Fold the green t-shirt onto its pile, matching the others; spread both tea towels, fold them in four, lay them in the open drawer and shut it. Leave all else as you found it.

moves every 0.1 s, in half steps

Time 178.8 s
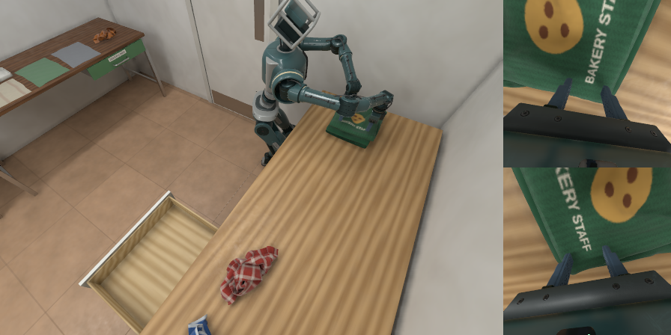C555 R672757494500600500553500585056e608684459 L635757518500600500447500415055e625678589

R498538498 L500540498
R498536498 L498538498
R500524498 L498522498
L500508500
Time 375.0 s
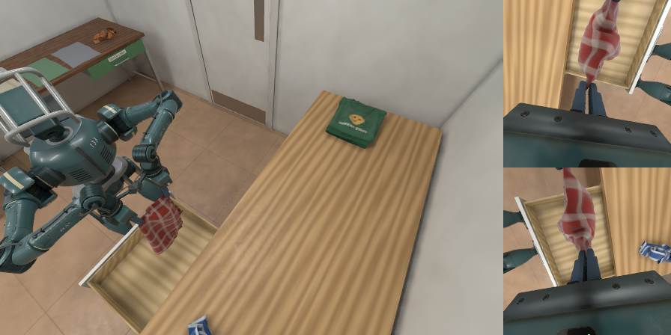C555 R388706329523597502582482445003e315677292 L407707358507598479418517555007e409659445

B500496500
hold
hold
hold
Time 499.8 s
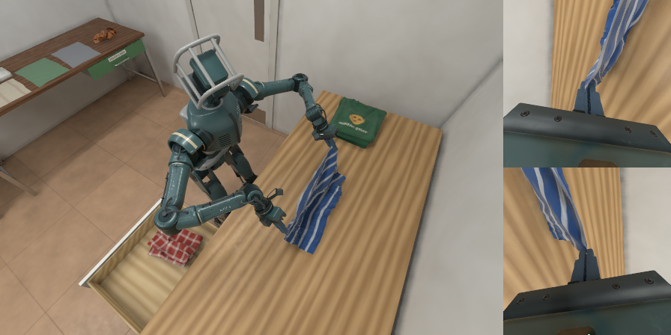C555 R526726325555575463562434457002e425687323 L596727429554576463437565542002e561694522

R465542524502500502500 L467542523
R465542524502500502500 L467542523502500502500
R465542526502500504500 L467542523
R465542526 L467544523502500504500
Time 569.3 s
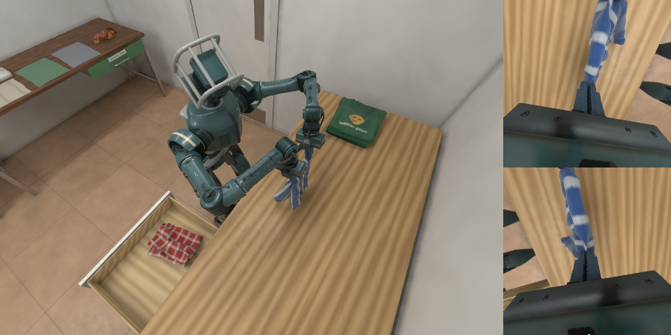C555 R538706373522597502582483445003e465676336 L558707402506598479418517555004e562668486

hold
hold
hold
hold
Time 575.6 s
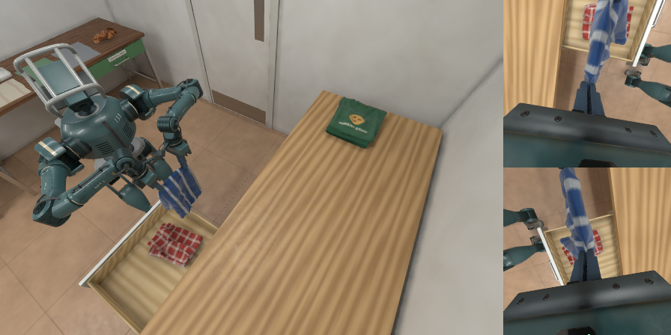C555 R400706363522598502581483444003e326676326 L419707391506598479419517556004e425668476

B502457500
B502458500
B502458500
B502458500
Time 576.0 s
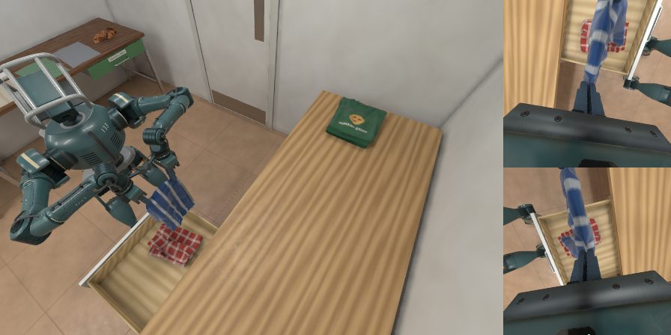C555 R390706348522598502581483444003e316676311 L410707376506598479419517556004e416668461

B502458500
B501458500
B501460500
B502460500
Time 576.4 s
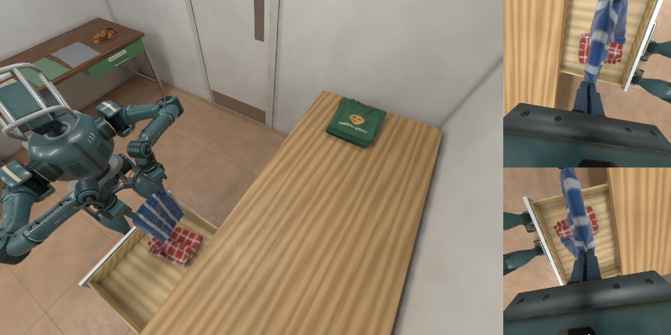C555 R381706333522597502581483444003e307676297 L401707361506598479419517556004e406668446

B502461499
B502461499
B501463500
B502464500
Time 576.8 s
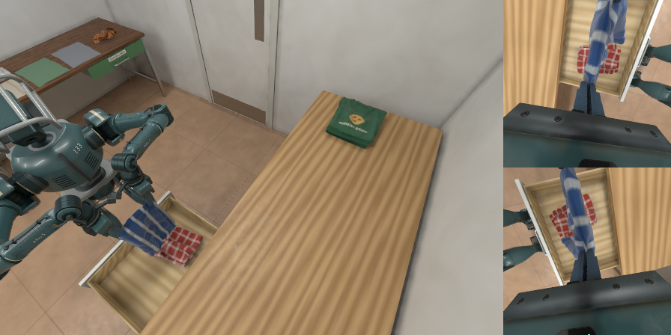C555 R372706319522597502581483444003e298676283 L392707348506598479419517556004e398668432

B502466500
B502468500
B501469500
B501470500
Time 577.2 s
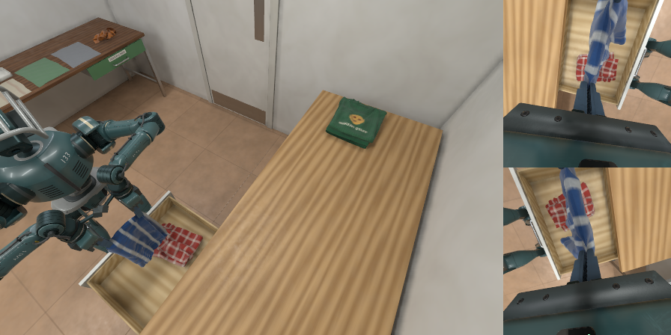C555 R365706308522598502581483444003e291676271 L385707336506598479419517556004e391668421

B501472500
B501474500
B501476500
B501478499
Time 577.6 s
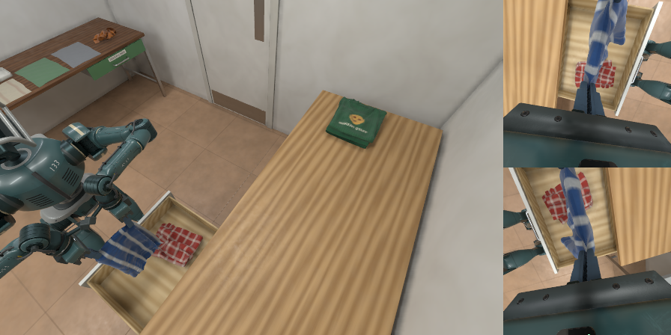C555 R359706298522597502581483444003e285676262 L379707326506598479419517556004e385668411

B501480499
B501482500
B501484500
B500487500
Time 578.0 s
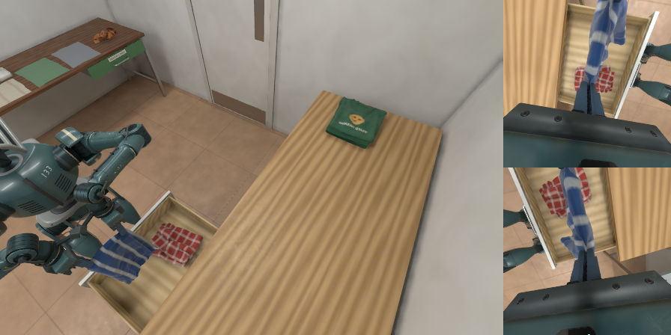C555 R355706292522597502581483444003e281676255 L375707320506598479419517556004e381668405

B500489500
B500491500
B501494500
B500496500
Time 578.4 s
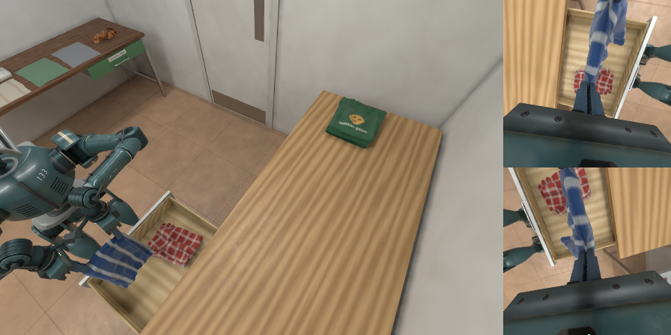C555 R353706288522597502581483444003e279676252 L373707316506598479419517556004e379668401

hold
hold
hold
hold
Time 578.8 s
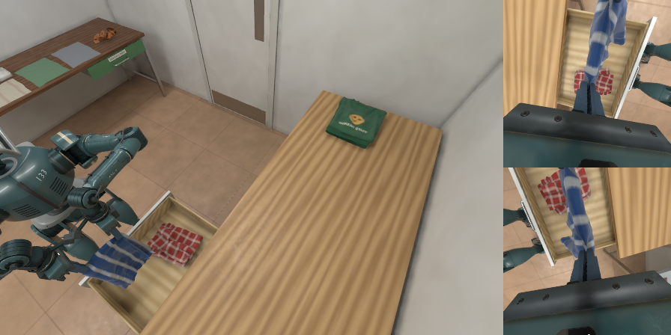C555 R353706288522598502581483444003e279676252 L372707316506598479419517556004e378668401

hold
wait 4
R500504500 L500504500
R500516500e500516500 L500516500e500516500
R500534500e500534500 L500534500e500534500
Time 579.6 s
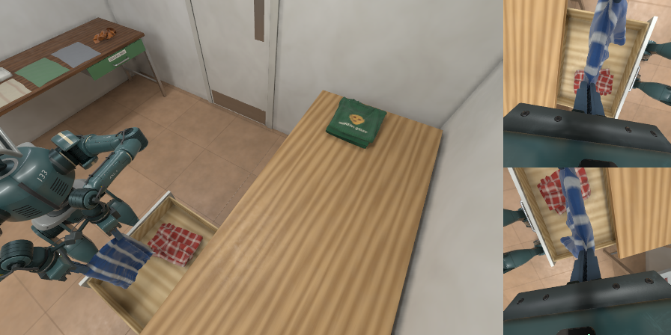C555 R353708288522597502581483444003e279677252 L372709316506598479419517556004e378669401

R500548500e500546500 L500548500e500546500
R500556500e500550498 L500556500e502550500
R500548500e500544498 L500548500e502544500
R500536500e500538500 L500536500e500536500
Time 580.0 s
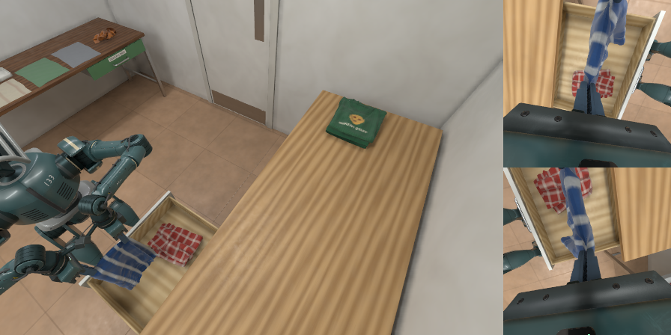C555 R353719288522598502581483444003e279687252 L372720316506598479419517556004e379679401

R500534500e500536500 L500534500e498536500
R500538500e500540500 L500538500e500540500
R500536500e500538500 L500536500e500538500
R500518500e500526502 L500520500e498526498
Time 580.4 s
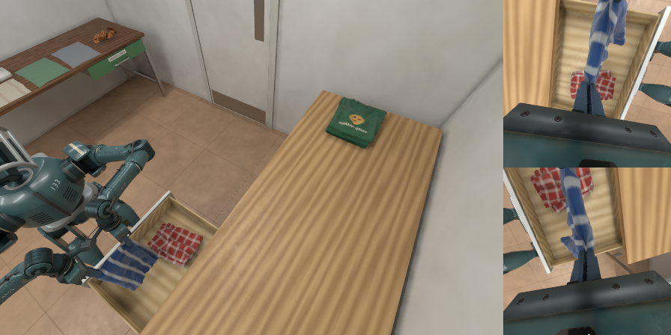C555 R353726288522598502581483444003e279695252 L372727316506598479419517556004e379686401

R500504500
hold
hold
hold
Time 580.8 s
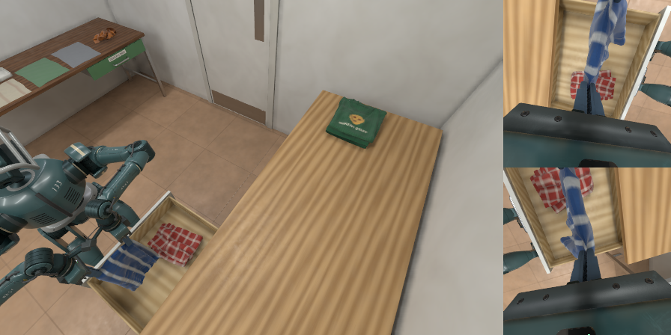C555 R353726288522597502581483444003e279696252 L372727316506598479419517556004e378688401

hold
L500500500
hold
hold
hold
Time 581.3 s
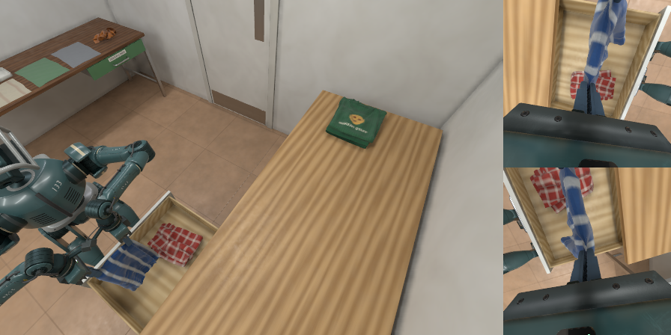C555 R353726288522597502581483444003e279696252 L372727316506598479419517556004e378688401

hold
hold
R484508495502500502500 L484510497502500502500
R466518492502500504500 L466518492504500504500
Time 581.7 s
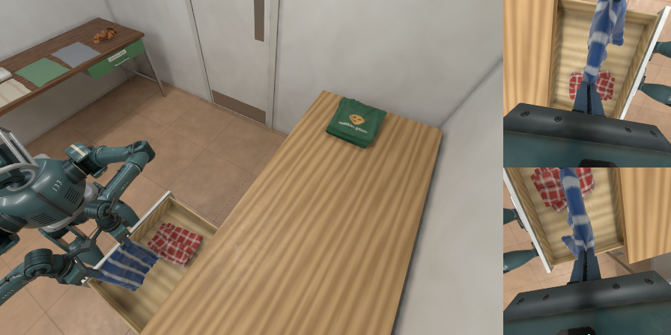C555 R351727288521598502581484444003e278696251 L370728316505598480419516556004e378688401

R457524488504500506500 L457524488504500506500
R458522490504498508500 L458524490504498506500
R460522490504498508500 L458524490504498508500
R460522490504500506500 L460522490504500506500
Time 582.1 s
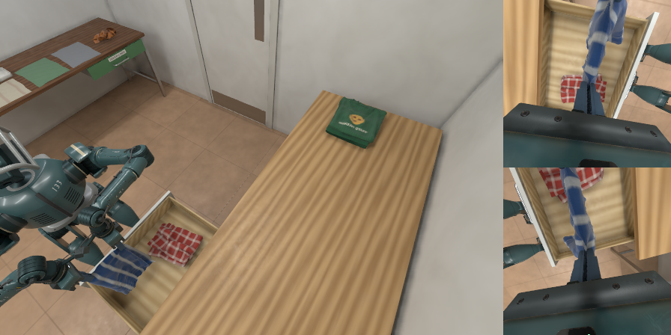C555 R342732285517598505582489444003e271700247 L362733313501599483418511556004e378689396

R459524488504500506500 L458522490504500506500
R460522492504500506500 L458524492504500506500
R458522506504500508500 L458524504504500508500
R459522520504500506500 L461522518
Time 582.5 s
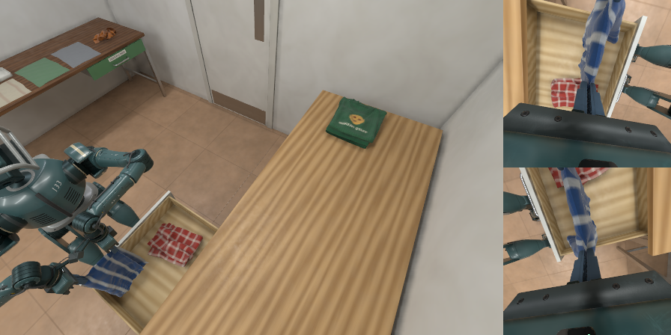C555 R334736285513599508582494443003e265703244 L353738313497599486418505557004e377691392

R461522528502500506500 L463520528502500506500e505502514
R461522528504500506500 L461522530504500506500
R461522528504498506500 L459522528504500506500
R459520528504498506500e482502495 L461522528504500506500
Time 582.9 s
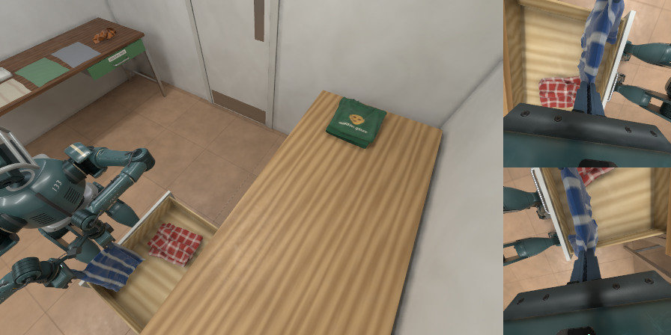C555 R325741291509599511583499444003e261706243 L345742319493599488418502557004e378692394

R461516528 L463516530
R461510528 L461512530
R461508526 L459508528
R461506524 L463506526
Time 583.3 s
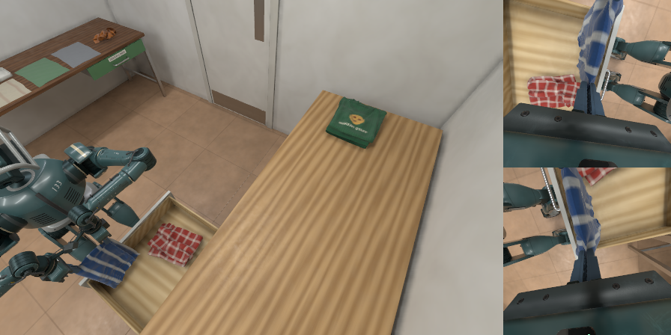C555 R317743296508599511583500444003e258706242 L336745325492599488418500557004e379693396

R477504515 L477504515
R492502506
L500500500
R500500500
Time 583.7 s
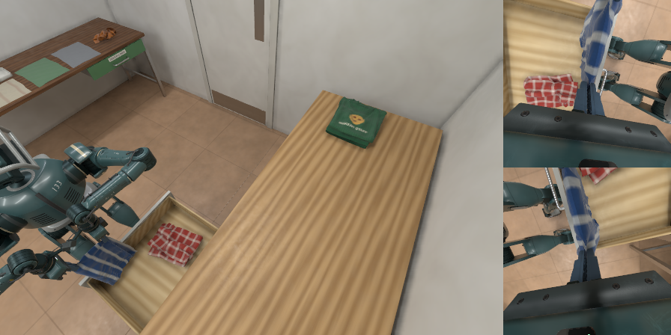C555 R315744298508599512583500444003e257706242 L334745326492599488418500557004e379693396

hold
L500500500
hold
hold
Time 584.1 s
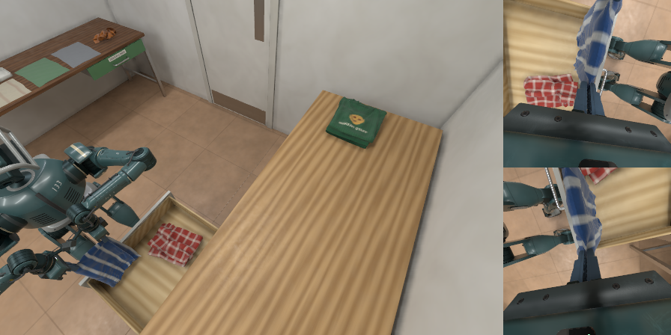C555 R315744298508599512583500444003e257706242 L334745326492599488418500557004e379693396

hold
hold
hold
hold
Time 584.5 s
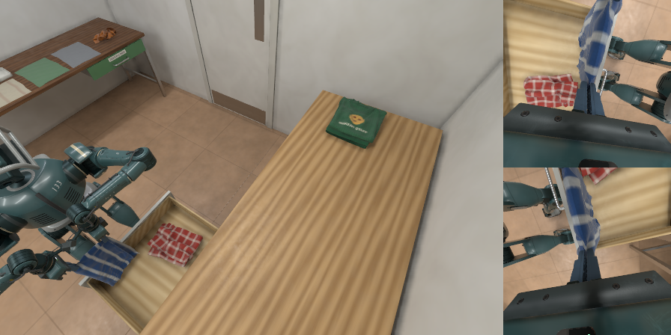C555 R315744298508599512583500444003e257706242 L334745326492599488418500557004e379693396

hold
hold
hold
hold
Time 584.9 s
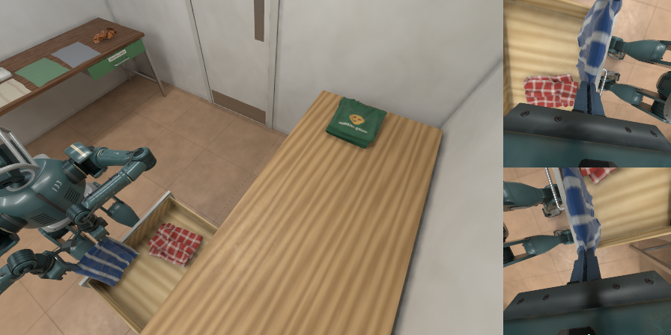C555 R315744298508599512583500444003e257706242 L334745326492599488418500557004e379693396

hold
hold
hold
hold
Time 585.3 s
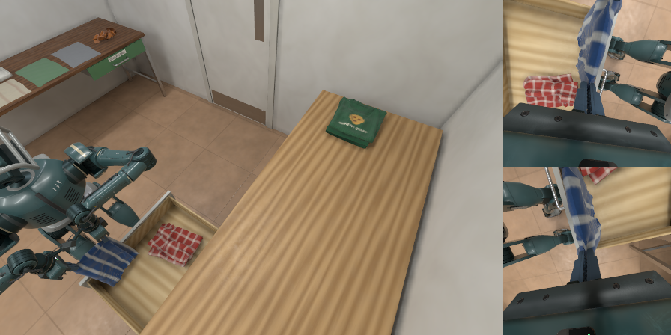C555 R315744298508599512583500444003e257706242 L334745326492599488418500557004e379693396

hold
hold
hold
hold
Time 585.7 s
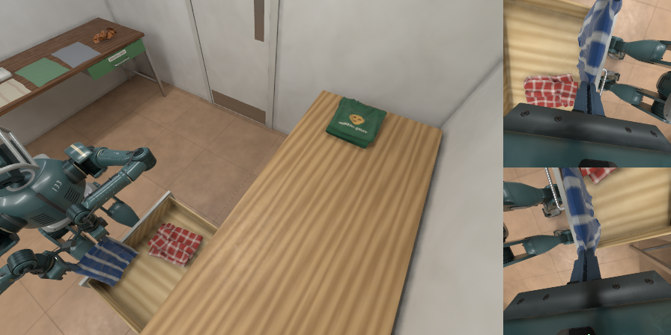C555 R315744298508599512583500444003e257706242 L334745326492599488418500557004e379693396

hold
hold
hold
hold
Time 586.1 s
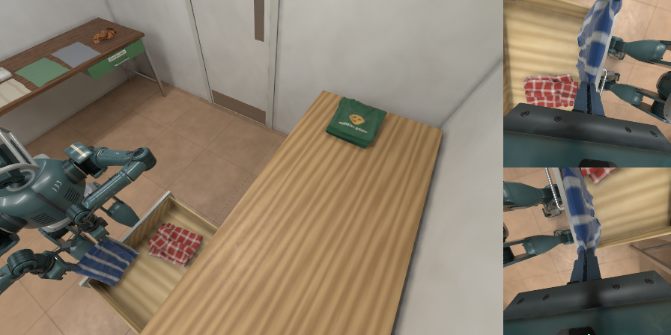C555 R315744298508599512583500444003e257706242 L334745326492599488418500557004e379693396

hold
R502514498 L502514500502498500500
R504528498 L504528498
R506536496500502500500 L506538496
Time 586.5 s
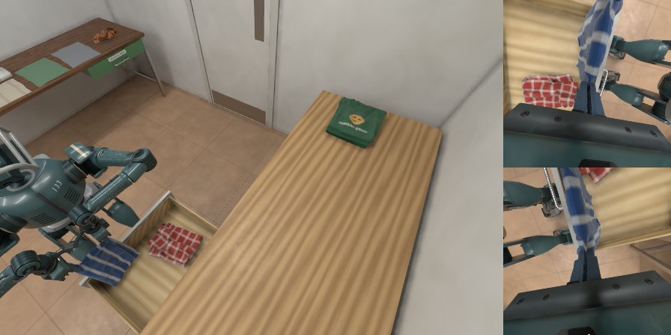C555 R316747297508599512583500444003e257707242 L335748326492599489417500556004e379695396

R506534496 L508536496
R516524489 L516524489e502508500
R527514481 L527512481
R533508477 L533508477
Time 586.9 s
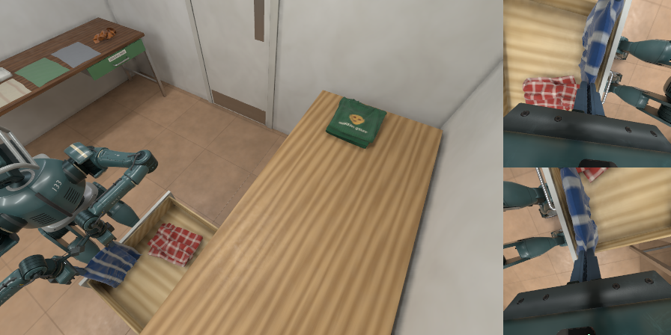C555 R319752295508599511582500443003e257710242 L338753323492599489417500556004e379697395

R533508477 L533508477
R533506479 L533506477
R531508479 L533506479
R531514479 L531514479
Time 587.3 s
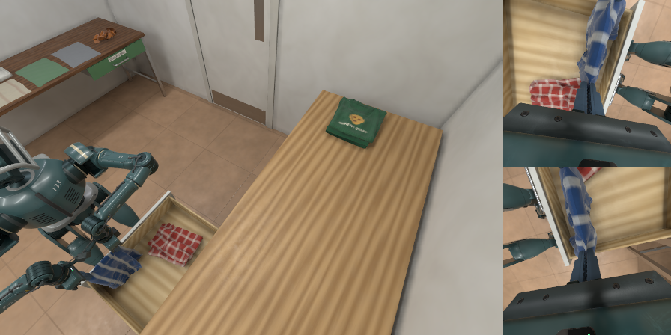C555 R326754290508599511582500443003e260711243 L346755318492599489417500556004e379699394

R531522479502500502500 L531522479500500502500
R529526479 L529528479
R529526481502500502500 L529528479502498502500
R529526481502500502500 L529526479502498502500
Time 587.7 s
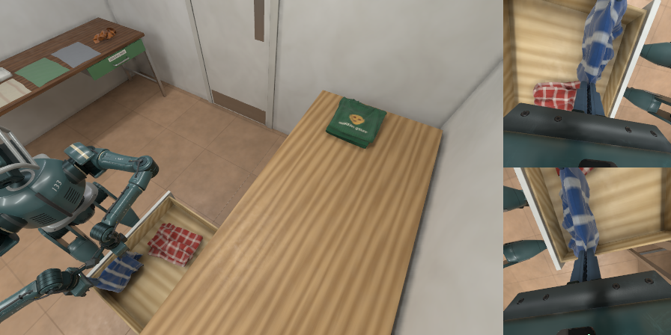C555 R333759286506599513582502443003e263713244 L352760314491599490417498556004e379703392

R529528479 L531526479502500504500
R531530479500500502500 L531528479e498514490
R531530479 L531530479e495512482
R533532479500500502500 L533530477e495514484
